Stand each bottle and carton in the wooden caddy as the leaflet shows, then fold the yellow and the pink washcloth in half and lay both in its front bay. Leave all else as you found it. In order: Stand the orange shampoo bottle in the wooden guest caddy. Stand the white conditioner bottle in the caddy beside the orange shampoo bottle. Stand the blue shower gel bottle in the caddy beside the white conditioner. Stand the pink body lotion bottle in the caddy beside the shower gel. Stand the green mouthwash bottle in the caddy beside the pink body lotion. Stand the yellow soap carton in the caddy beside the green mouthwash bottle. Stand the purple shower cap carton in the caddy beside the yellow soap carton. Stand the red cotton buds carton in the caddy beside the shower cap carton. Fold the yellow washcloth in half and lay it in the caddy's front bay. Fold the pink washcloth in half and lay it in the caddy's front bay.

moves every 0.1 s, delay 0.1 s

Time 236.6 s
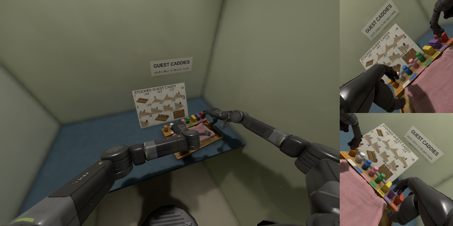C542 R566638386488596524440474576051t515514624i524579625m507580625r490540566l479539559e615578287 L513638359489596524525526407051t515486624i524421625m506421625r490460566l479461560e449594299 E494543

R512464486483501492500 L502464481482500491500e490467518
R510470488485500493500 L501470483485500493500e492471514
R507479491490500495500 L501479488490500495500e496480509
R502488495 L500489494e499489505
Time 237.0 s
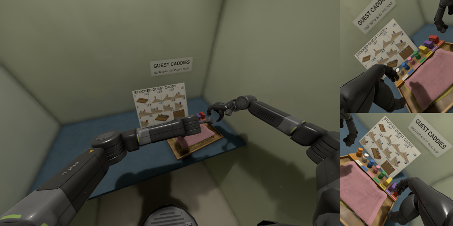C542 R571627381498600505439495579051t515514624i524579625m507580625r490540566l479539559e616571289 L514627353498600505527505404051t515486624i524421625m506421625r490460566l479461560e445586304 E494543

R500496497498500499500
R499498499
hold
hold
